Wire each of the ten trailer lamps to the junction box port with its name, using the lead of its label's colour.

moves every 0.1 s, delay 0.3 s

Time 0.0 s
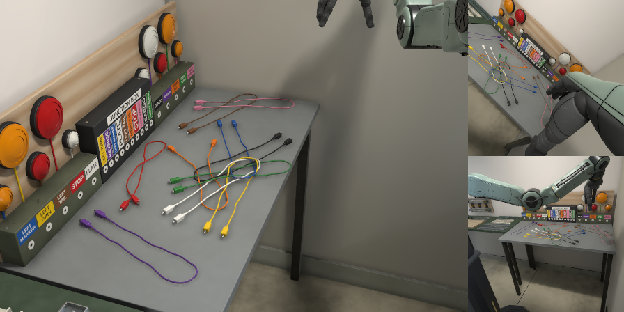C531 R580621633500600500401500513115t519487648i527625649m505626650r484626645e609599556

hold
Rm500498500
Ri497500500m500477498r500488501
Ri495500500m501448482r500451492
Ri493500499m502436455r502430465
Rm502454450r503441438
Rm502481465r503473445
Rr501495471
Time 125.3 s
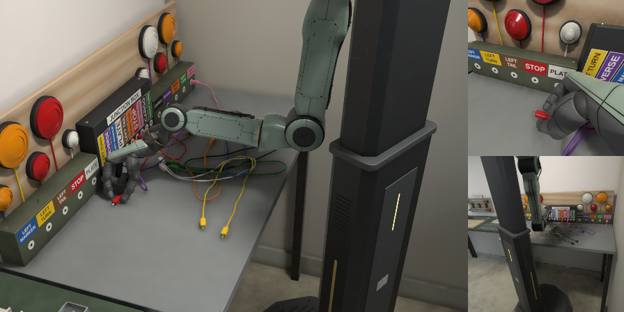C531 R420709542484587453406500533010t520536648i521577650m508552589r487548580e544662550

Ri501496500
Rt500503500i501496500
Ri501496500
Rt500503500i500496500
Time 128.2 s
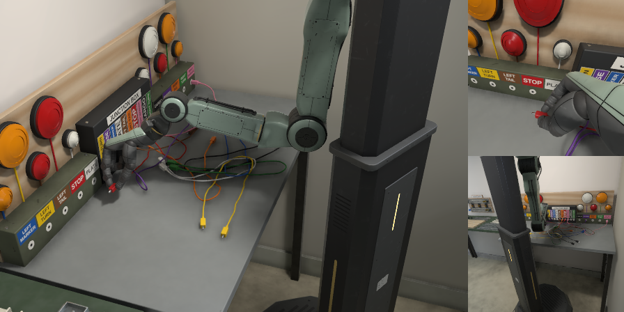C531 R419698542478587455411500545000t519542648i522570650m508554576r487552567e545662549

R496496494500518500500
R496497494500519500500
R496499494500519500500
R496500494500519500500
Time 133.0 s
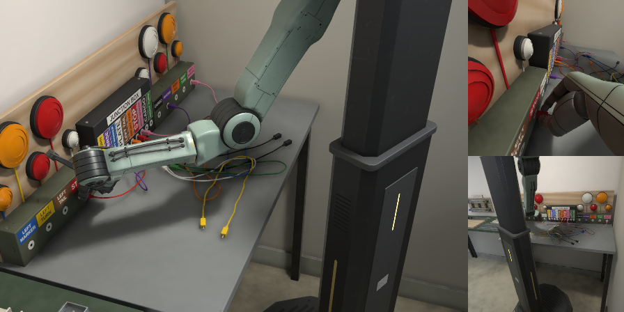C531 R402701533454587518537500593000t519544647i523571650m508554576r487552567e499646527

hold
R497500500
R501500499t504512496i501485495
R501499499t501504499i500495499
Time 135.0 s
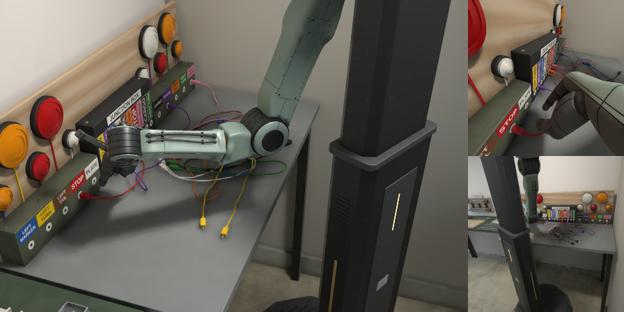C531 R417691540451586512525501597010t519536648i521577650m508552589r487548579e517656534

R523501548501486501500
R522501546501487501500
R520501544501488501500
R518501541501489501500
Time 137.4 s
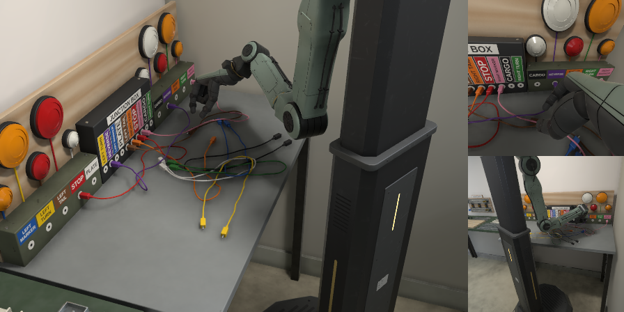C531 R469696640464586464428499570010t519535648i521577650m508552589r487548580e545661561

hold
R500499500500500500500
hold
R500500500
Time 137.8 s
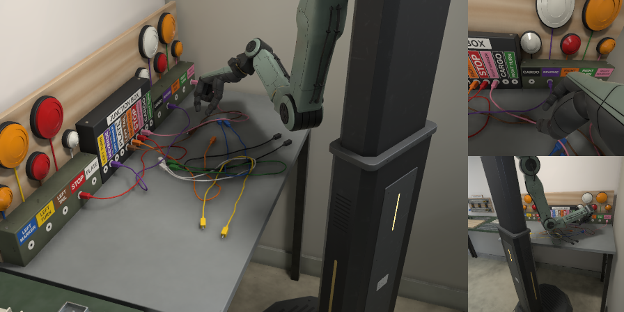C531 R472697645467586462424500566010t519535648i521577650m508552589r487548580e543660569

hold
hold
R498501495t500503500i500496500
R496502487500499500500t500504500i500495500
R492503477t500504500i500495500
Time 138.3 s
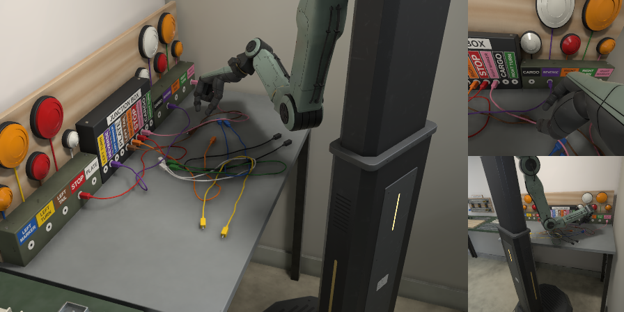C531 R472697645467586462424500565010t519535648i521577650m508552589r487548580e543660569

R489504468500499500500t500504500i500495500
R488505464500498499500t500503500i501495500
R488506465500498499500t500504500
R490509473500498500500t500504500
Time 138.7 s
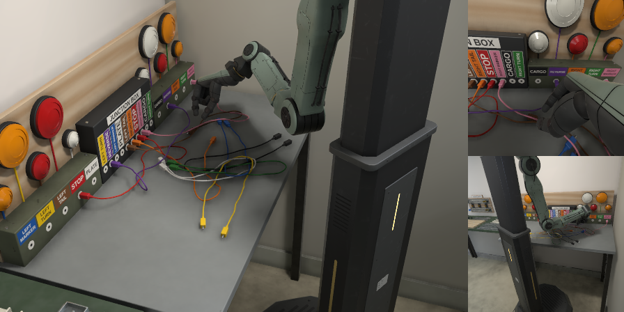C531 R469698638467586462424500565004t519539648i521572650m508552589r487548580e544661565

R493513483t500499500i500499500
R495515493t500504499i500494498m500500499r500500499
R496515499t500501500i500499500m500500501r500501500
R494511503t500502499i500498499m500501500r500501500
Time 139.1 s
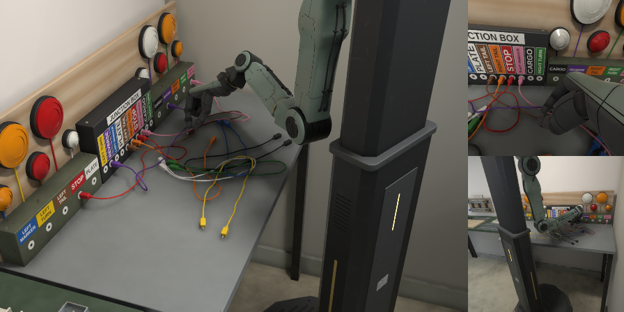C531 R464702625469587461422500562000t520544648i522568650m508552589r487548580e546662555

R490505507t501507498i501493498m500500497r500500498
R489502509t501513496i502486495r500500496
R489502509t501513496m500500496
R492503506t501511497m500500496r500500497
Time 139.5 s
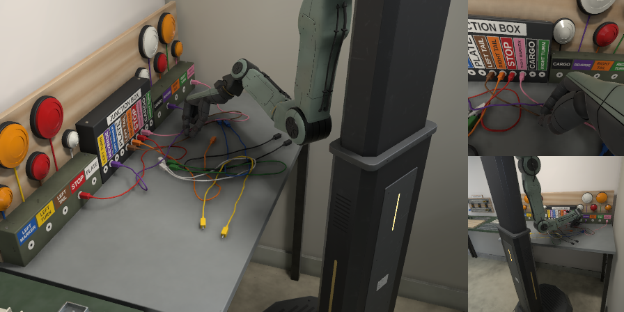C531 R462707625469587461422501562000t520545648i522564649m508553589r487549579e546662555

R496504504t500497501i499506501m500500504r500499504
R500504502t500493501i499510501
R501502502t500490501i498512501r500500504
R502500503t500491501i499510501
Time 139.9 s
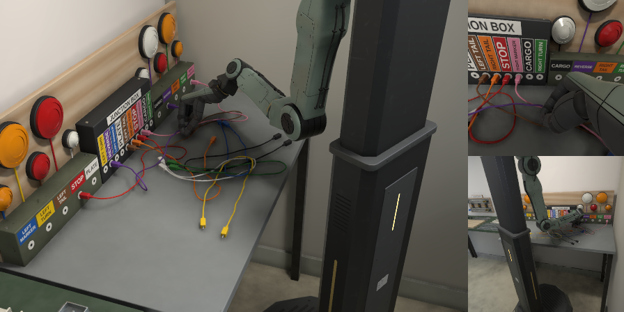C531 R458708628469587461422501562000t520548647i523562649m508553584r487549575e544661560

R503500504
R504500505
R505500507i499502500
R506500508
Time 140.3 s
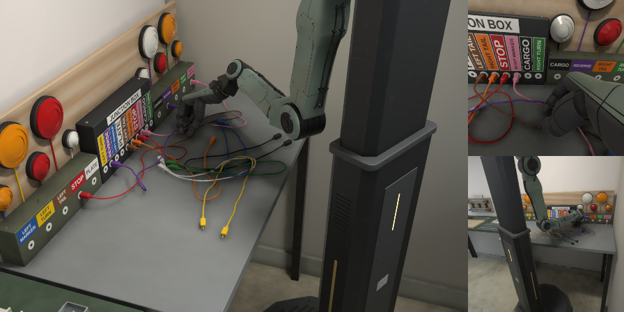C531 R458709629469587461422500562006t520538649i521574650m508553590r487548580e543661560

R506500509t499499500
R506500509
R506500509
R506500507t499499500
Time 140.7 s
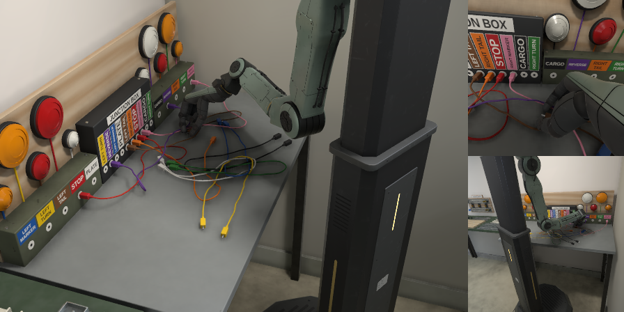C531 R461709632469587461422500562008t520537649i521576650m508553590r487548580e543661562

R505500505
R503500503t498499499
hold
hold
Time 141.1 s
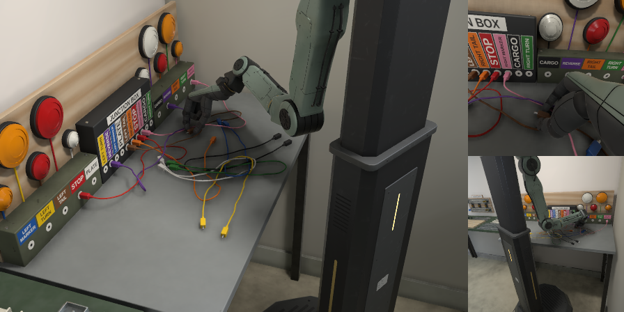C531 R463709635469587461422500562009t520536649i521576650m508553590r487548580e543661564

Rt499500500
Rt500498501
Rt500502501i500496500
Rt501504500i501495500
Rt501505500i501495500
Rt500505500i500495500
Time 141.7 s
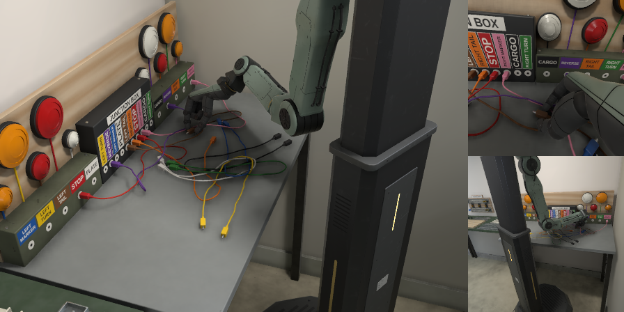C531 R464709636469587461422500562009t519536648i521576650m508553590r487548580e543661564

Rt500504500i500495500
Rt500503499i500496499
Rt501510497i502490497m500500497r500500497
Rt501512497i502488496m500499496r500500496
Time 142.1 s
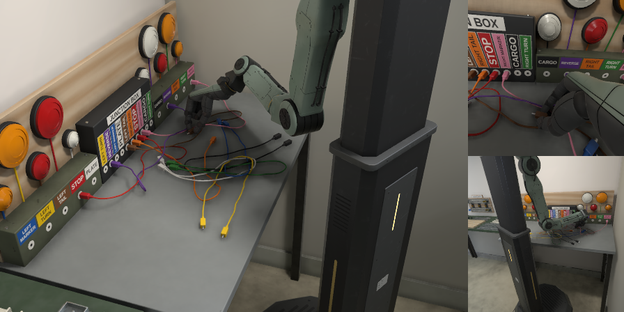C531 R464709636469587461422500562002t520540649i521570651m508553590r487548580e543661564

Rt501510498i502490497
Rm500500496r500500496
R499501500m500500496
Rm500500496r500500497
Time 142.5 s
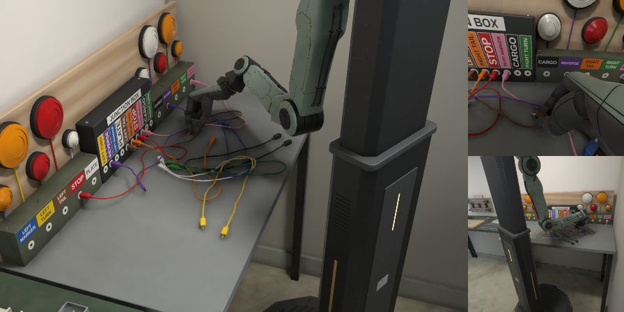C531 R464709636469587461422500562000t520541649i522569650m508552587r487548577e543661564

R500501500t500510497i501489497m500500496r500501497
Rt501512496i502488496m500500496r500501497
R501501499t501514496i502486495m500500496r500501497
R503500497t501516495i502484494m500500497r500501497
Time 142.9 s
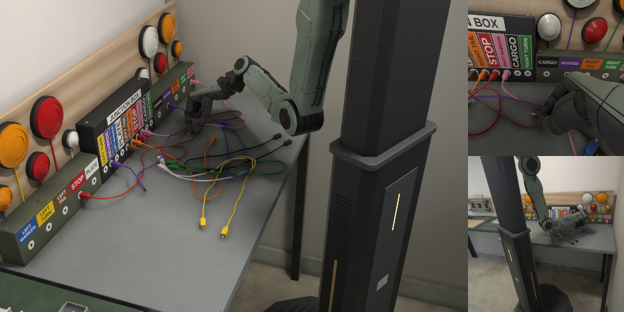C531 R464709636469587461422500562000t520541649i522569651m508552582r487549573e543661564

R506499494t501517495i502482494m500501498
R509498491t501516495i502484494m500501498r500501498
R510494490t501510497i502489497m500501498r499502499
R508489490i501490497m500501499
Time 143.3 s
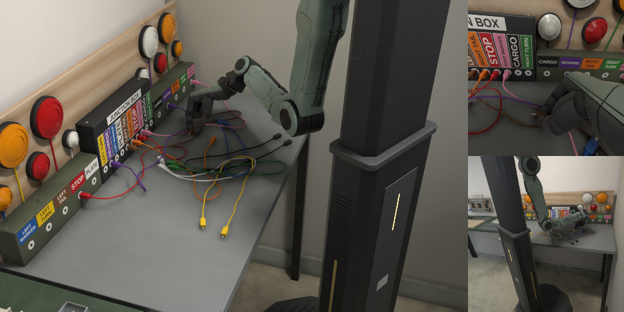C531 R464709635469587461422500562000t519542649i521569650m508552578r487550569e543661564

R506485491
R503481492i502490497
R502483494i502489496
R501488496
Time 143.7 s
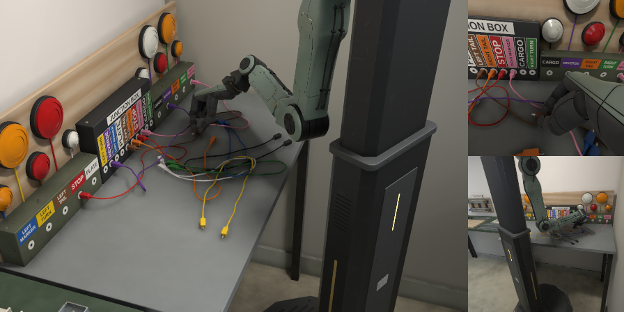C531 R468706631469587461422500563001t519541649i521569651m508554576r486552568e546662559

R500493498i501490497
R500497499
hold
hold
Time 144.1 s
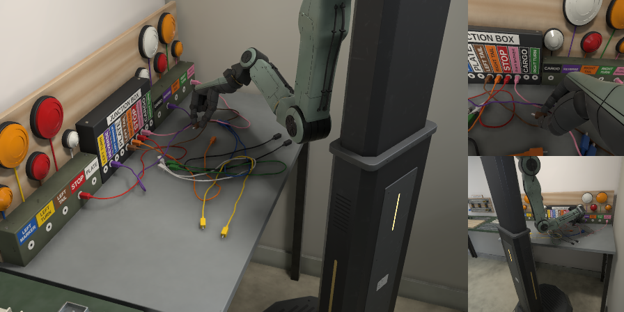C531 R469699628469587461422500563001t519541649i522569651m508554576r486552568e546662556

R499500499
R497499495i502489496
R493497489500499500500i502488496
R487494479500498500500
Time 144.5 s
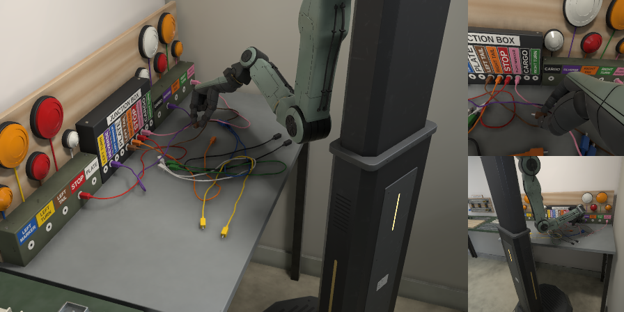C531 R469699628469587461422500562001t519541649i521569651m508554576r486552568e547662556

R481492470500497500500
R477491462500497500500t502512497i502488496
R475491458500497501500t502514496i502486495
R476492456500498501500t502516495i503484494
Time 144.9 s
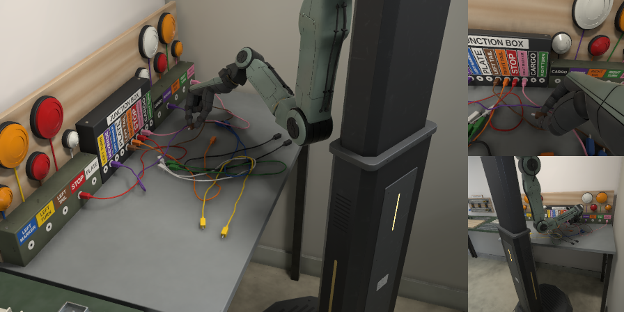C531 R464697621470587460421501561001t519541649i522569651m508554576r486552568e547662554

R477493457500499501500t502518495i503482494
R480495457t502520494i503481493
R482497458t503521493i503479492
R483498458499501500500
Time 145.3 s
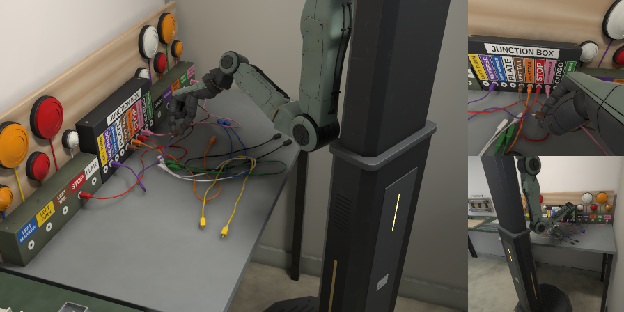C531 R453694603472587460419500558001t519541649i522569650m508554576r486552568e550662548

R483498459500502500500
R483498459500502501500
R483498458
R483499458499501501500
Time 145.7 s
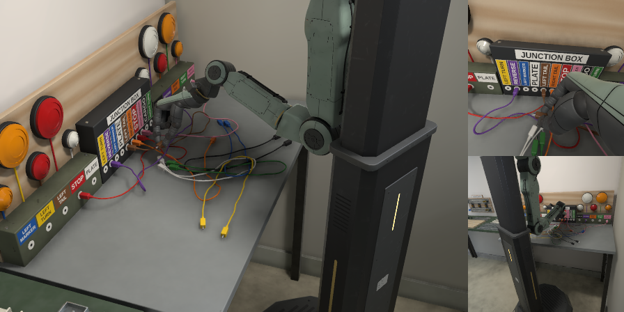C531 R444692585471587460419500559000t518542649i521569651m508554576r486552568e555662545

R483499459
R483498459500501500500
R484498459500501500500
R485498463499501501500
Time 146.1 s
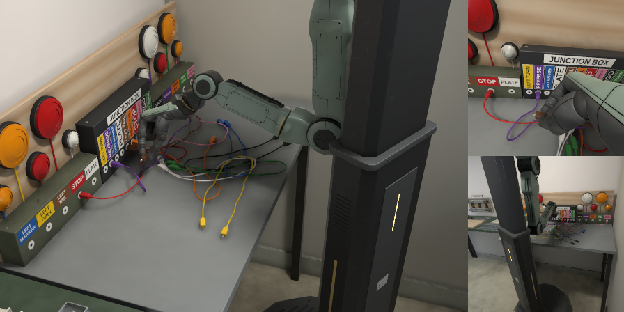C531 R436692567470587461420500560000t518542649i521569651m508554576r486552568e559662545

R487498469499501501500
R491499478
R495500486
R498499494t503518494i503481493
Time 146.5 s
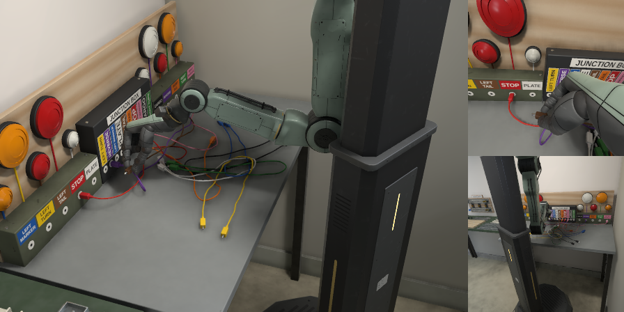C531 R428691551469587461422499562000t518542649i521569651m508554576r486552568e557662548

R499499498t503512497i502487496
Rt503510497i502489496
hold
Rt502510497
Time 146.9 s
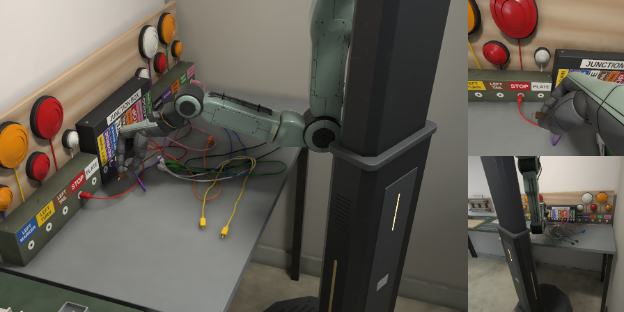C531 R426691545469587461422500562000t518542649i521569651m508554576r486552568e554662549

hold
hold
hold
R499501495
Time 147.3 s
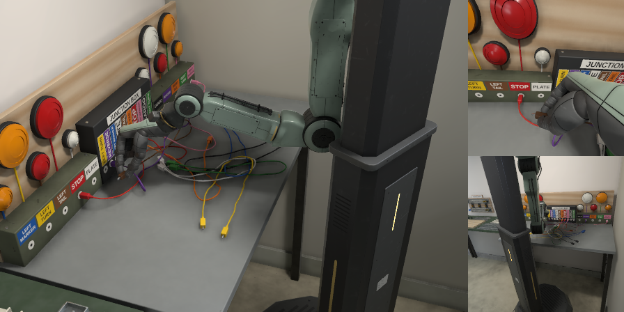C531 R426691545469587461422500562001t519541649i522569650m508554576r486552568e554662549

R497502489500501500500
R493504480
R491506470
R488507462
R487507458500501499500t503512497i502488497
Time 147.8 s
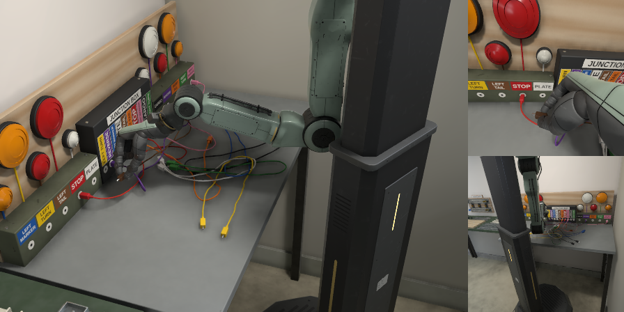C531 R425691543468587461422500563001t519541649i522569650m508554576r486552568e554662549

R487506457t502511497i501489497
R487505458t503513497i502487496
R488505462t503514496i503484495
R490506467t502512496i502486495
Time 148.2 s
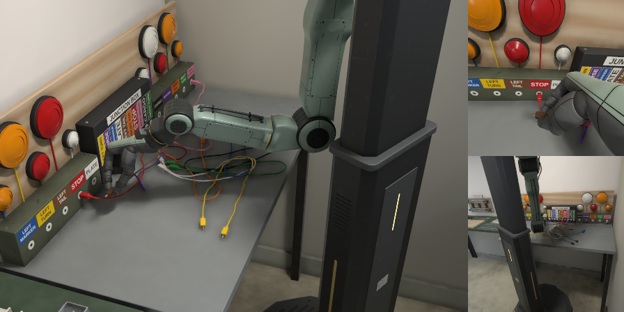C531 R420694528469587462423500563001t519542649i522569651m508554576r486552568e547662548

R491507471499501500500t502510497i501489496
R492507475
R494507479
R495505484
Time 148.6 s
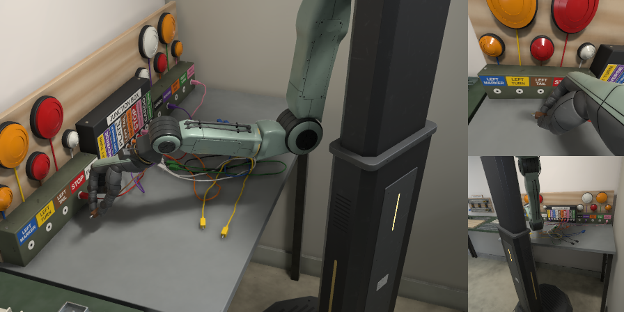C531 R414697511469587462423500564001t519542649i522569651m508554576r486552568e538662545

R496504488
R497502493
R499501497
hold
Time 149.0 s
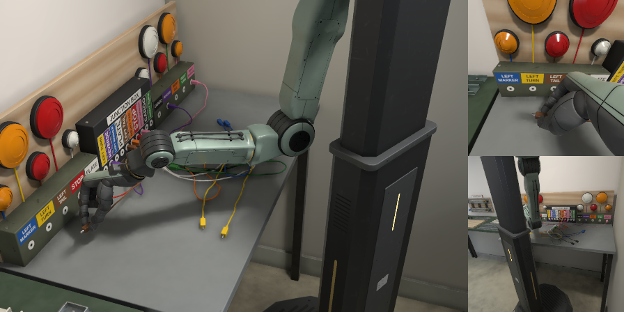C531 R411700502468587462424501564001t519541649i521569651m508554576r486552568e533661541

hold
R500499501500502500500
R500498502500505500500
R499496503500509500500
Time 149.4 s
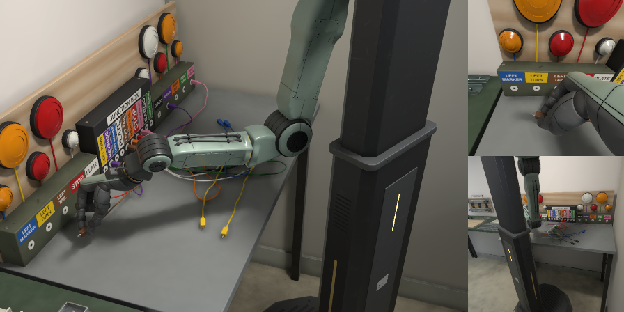C531 R410700500468587462424501564001t519541649i521569651m508554576r486552568e532660541

R498495504500512501500
R497494505500515500500
R497493506500518500500
R496494506501519500500t502513496i502487496
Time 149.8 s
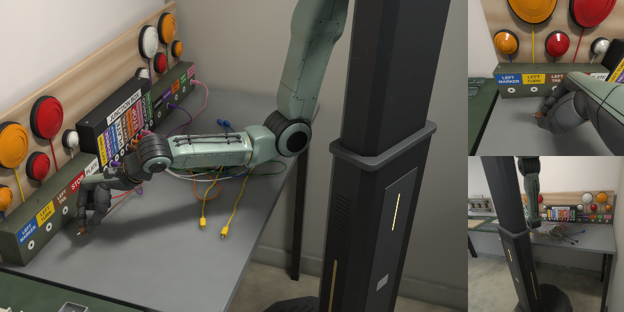C531 R410700501465587464429501570001t519541649i521569651m508554576r486552568e531660540

R496495506501519500500t503515495i503485495
R496497506500519500500t503517494i503484494
R496498506500519500500t502515496i502485495
R496499506500518500500t502512497i501487496
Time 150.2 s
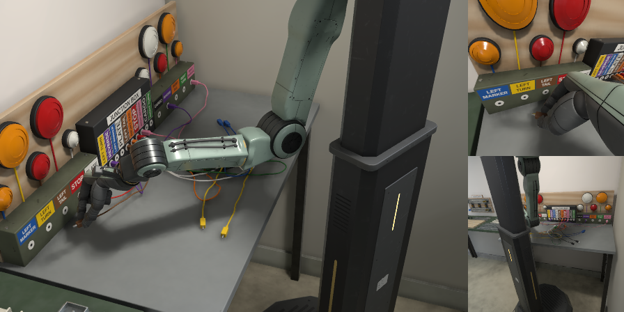C531 R408697504457586474449500586001t519541649i521569651m508554576r486552568e527659536

R496499506500518499500t503514496i502485495
R496500506501519499500t503513497i502487496
R496500505501519500500t503515496i503485495
R498500505500518500500t502513496i502487495
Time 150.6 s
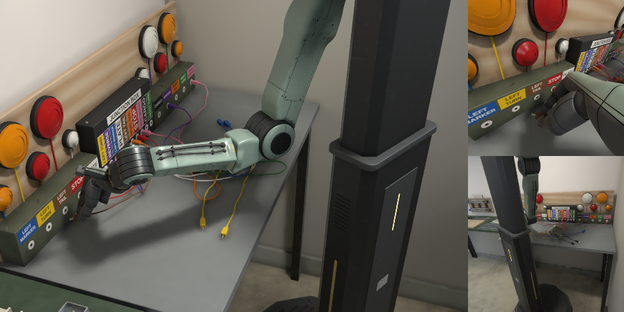C531 R406696507451586487475500597001t519542649i521569651m508554576r486552568e519656530

R499499505500518500500t503514496i503485495
R500500505500519499500t503512496i502487496
R500500504500519499500i501488496
R499502504500517500500i501488496
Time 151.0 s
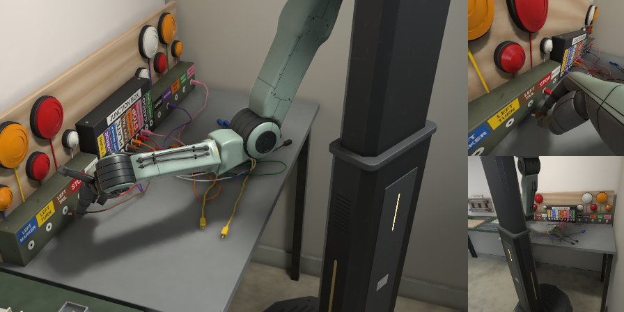C531 R405696510449586502503500600001t519542649i522569651m508554576r486552568e510651524

R498504504500515500500t502513496i502486495
R496506505500512499500t502511497i502489496
R494508505500509499500t502512497i501488496
R493508504t502511497i501489497
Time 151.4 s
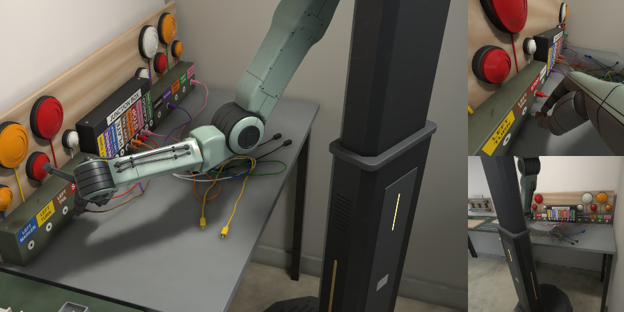C531 R405696513451586516531500595001t519542649i521569651m508554576r486552568e500644518

R494506502t502512497
R497503501500500500500t502511497
hold
hold
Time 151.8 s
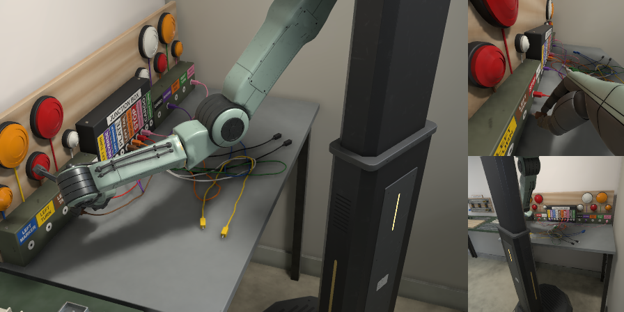C531 R403700515455586522543500590001t519542649i521569651m508554576r486552568e492637515

hold
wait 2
R498501500499501500500
R495501501
R493501501
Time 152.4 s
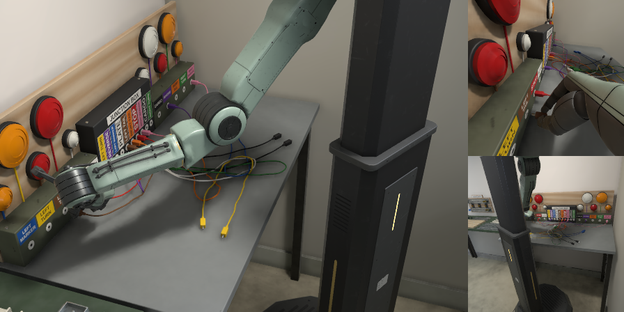C531 R402700516455586522544500590001t519542649i521569651m508554576r486552568e491637515

R493501501
R495500501
R496500501
R496500501
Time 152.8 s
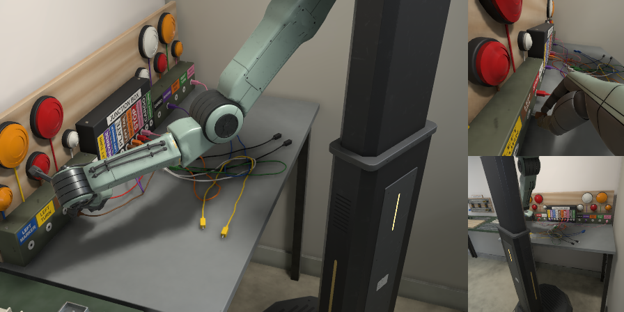C531 R400701516455586522544500590001t519542649i521569651m508554576r486552568e489635515

R496500501
R496501501t504512496i503486495
R495501501t504514496i503484494
Rt504515495i503482493
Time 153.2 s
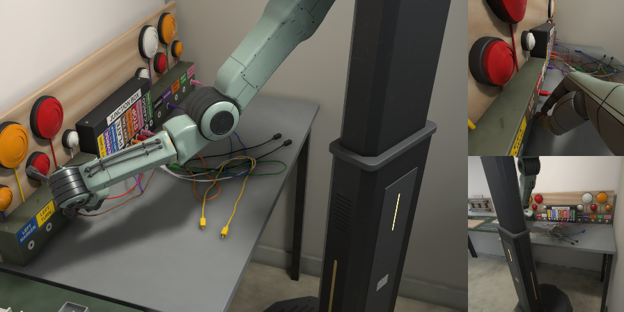C531 R398701516455586522544500590001t518542649i521569651m508554576r486552568e487633514

R496501500t505517495i503480493
Rt506519494i504478492
Ri504477491
hold
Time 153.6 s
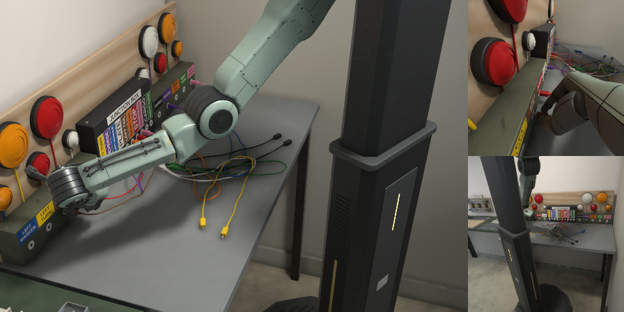C531 R398701516455587522545500590000t517543648i522570651m508554576r486552568e486632514

Rt506520493i504475490
hold
R495501500t506521493
R493501499t504520493i498474489
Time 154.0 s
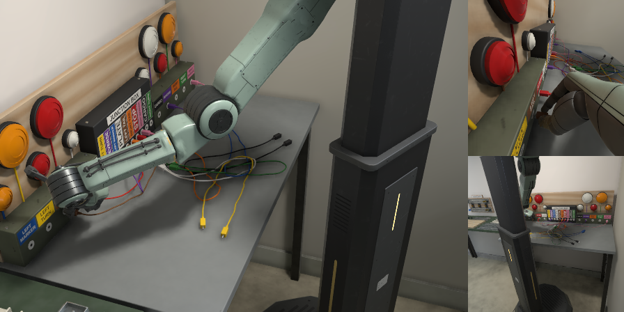C531 R398701516455586522545500590000t518543648i521570651m508554576r486552568e486632514

R492500498
R493501498t506518493i495473488
R493501498t509519493
R493501498
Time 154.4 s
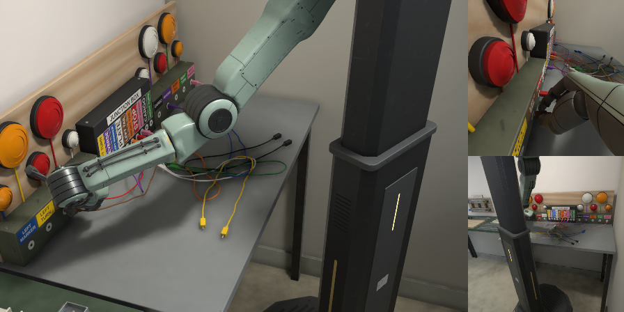C531 R398701517455586523545500589000t518546648i531569651m508554576r486552568e486631514

R495502499t514521493i501476490
R495503500
R495503500t514523492i504477491
hold
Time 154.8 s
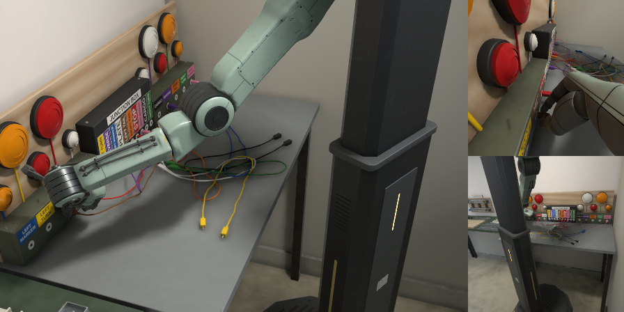C531 R396701517455586523545500589000t515543648i522569651m508554576r486552568e484630513

R494503501
hold
hold
hold
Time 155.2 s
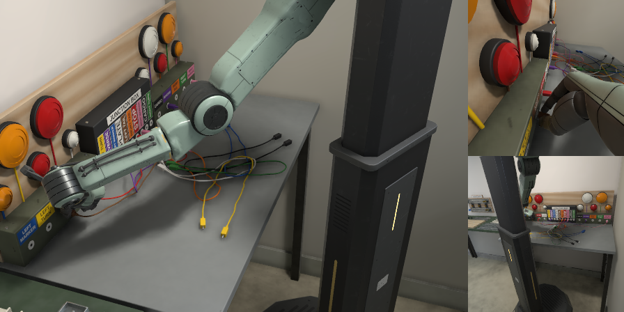C531 R396701516455586523545500590000t516543648i521569651m508554576r486552568e483629513

Rt514524491
R495503502i504476490
R495503503t515524491
hold
hold
